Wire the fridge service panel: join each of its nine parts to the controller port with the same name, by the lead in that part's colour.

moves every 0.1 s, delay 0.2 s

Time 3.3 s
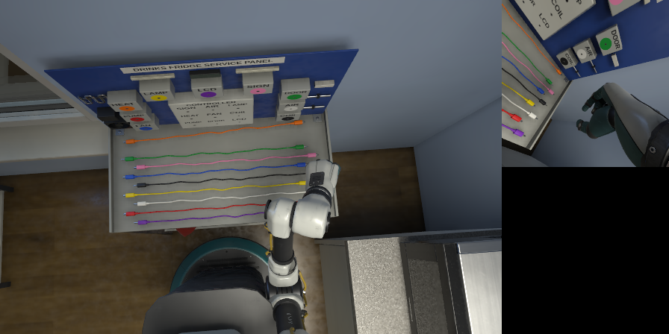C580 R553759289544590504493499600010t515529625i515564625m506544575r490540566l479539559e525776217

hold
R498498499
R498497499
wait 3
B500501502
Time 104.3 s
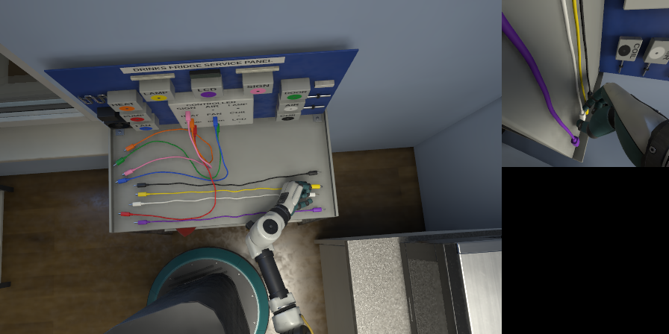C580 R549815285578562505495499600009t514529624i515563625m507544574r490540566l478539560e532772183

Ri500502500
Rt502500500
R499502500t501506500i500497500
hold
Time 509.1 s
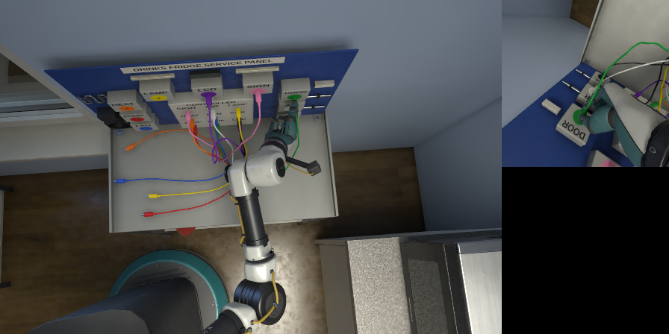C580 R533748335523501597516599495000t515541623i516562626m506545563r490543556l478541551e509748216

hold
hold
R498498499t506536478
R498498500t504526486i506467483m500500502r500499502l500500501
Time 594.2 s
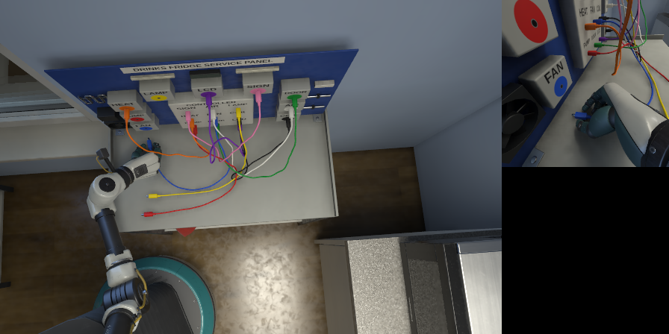C580 R425814325492573568599500512011t515529625i515564626m506544574r490541565l478539559e424774212

R499502499
hold
Rt499501500
R499502500499500500500
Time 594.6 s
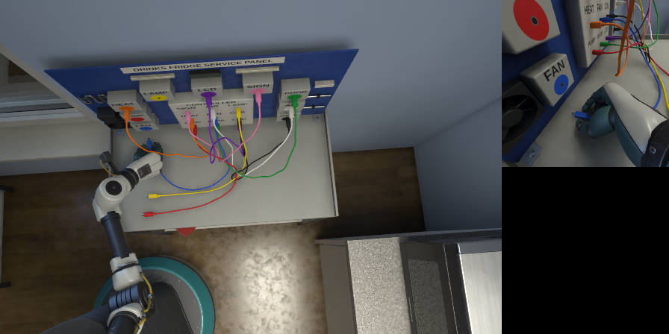C580 R425814325485573567598500522010t516529624i515564626m506544574r490541565l478539559e427775210

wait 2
Rt499505500i501494500
hold
Rt499505500i501494500
Rt498506500i500494500
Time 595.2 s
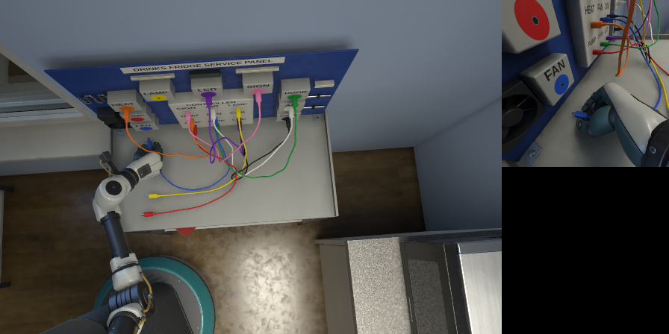C580 R425814325485573567598500522007t516531625i516562626m506544574r490541565l478539559e427775210

Ri500494500
Rt499504498i501495498
Rt500511496i502489496m500500498r500500498l501500498
Rt500518493i503484493m500500497r500500497
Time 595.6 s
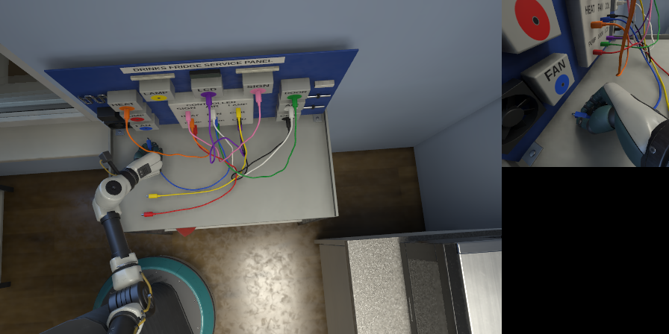C580 R425814325485573567598500522002t516534626i516558627m506544574r490541565l478539559e427775210

Rt500519493i503483493m500500497l501500497
Rt500519493i503482493m500500497r500500497
Rm500500497r500500497l501500497
Rm500500497
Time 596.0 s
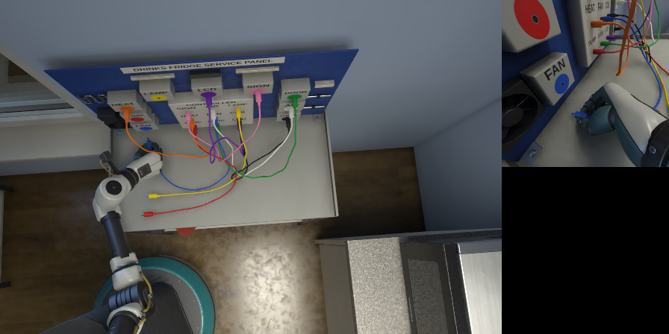C580 R425814325485573567598500522001t517535624i517557626m506544571r490541563l479539557e427775210

R500500499i501482492m500500497r500500497l500501498
R500495498m500500497l500500498
R500489498500502499500
R499480497500505497500t500516495i501484494m500500497r500501498l500501498
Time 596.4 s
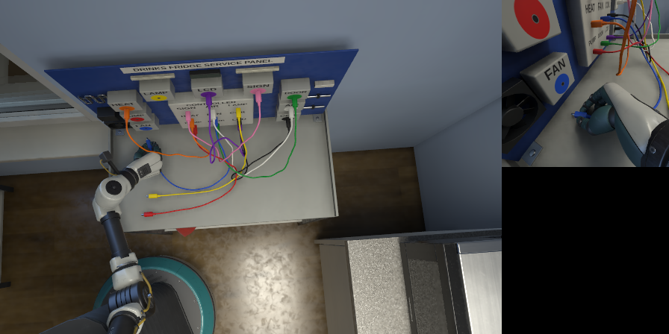C580 R425815325485573567598500522000t517535624i518557626m506544568r490540560l479539554e427775210

R499474497501507495500t500510497i500490496m500500497r500501498
R499471497501510493500t501508498i500491497
R499470498501512491500m500501498r499501499l500501499
R499472499501512492500t501510497i501490497m500501499
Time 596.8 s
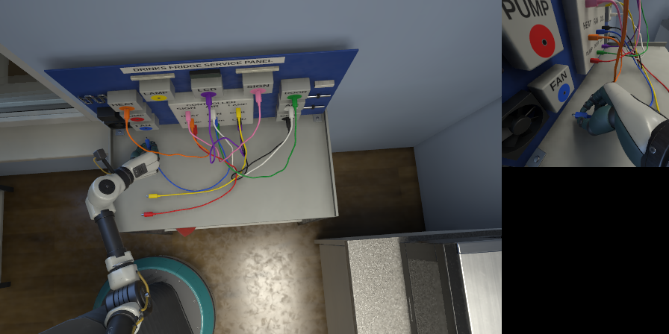C580 R425807324493573568599496515001t515535624i517557626m506544564r490541557l479540552e425775210

R499476500500510493500r500501499
R500482501500507495500t500509497i501491497r500501499
R500488501500504497500
R500493500501503498500
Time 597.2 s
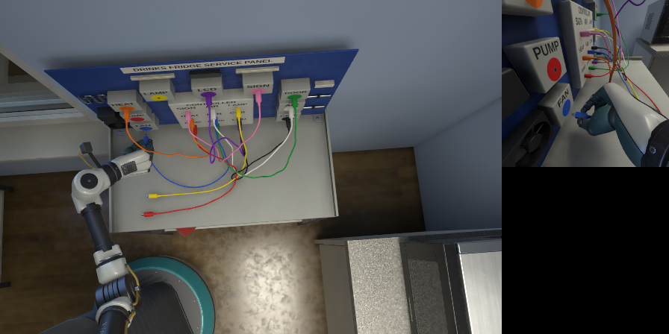C580 R426797324511573568599485500002t515535624i516558626m507545563r490542556l478541551e419773215

R499494500
hold
hold
R500498499
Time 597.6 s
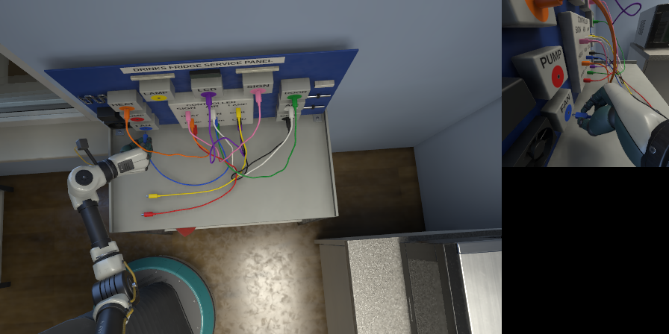C580 R426795325515572568598483497002t515534624i516557626m507545563r490543556l478541551e417771217

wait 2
R500498501501504500500
R499498503503508500500
R499498505502507500500
R499498504
R500498503
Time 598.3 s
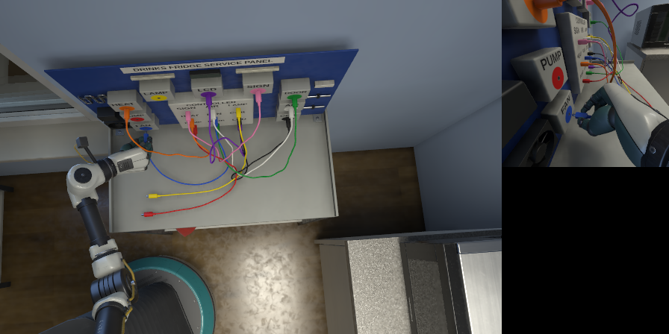C580 R426795325517571568598483493002t514534624i516557626m507545563r490543556l478541551e416770219

R499498502
R499498501
R499498501
Rt502511497i502489496
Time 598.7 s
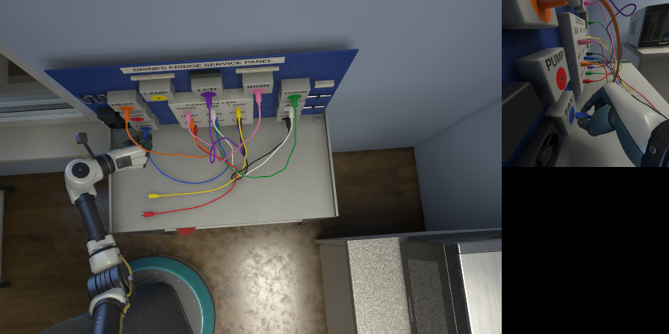C580 R426795327520571568598483489002t514534624i516557626m507545563r490543556l478541551e415768222

Rt502512496i502487495
Rt502514496i502485495
Rt503516495i503484494
Rt503518494i503482493
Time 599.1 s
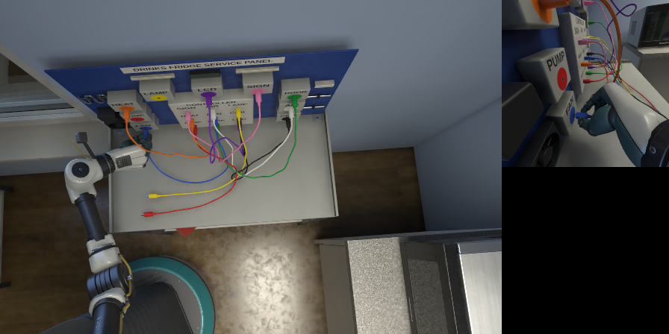C580 R426795328520571568598483489001t514535624i516557626m507545563r490543556l478541551e415768222

R499498501501501500500t504526489i505473487
R498498502501502500500t505533484i507467481
R497498504501504500500t506533484i507466481
R495498506501506500500
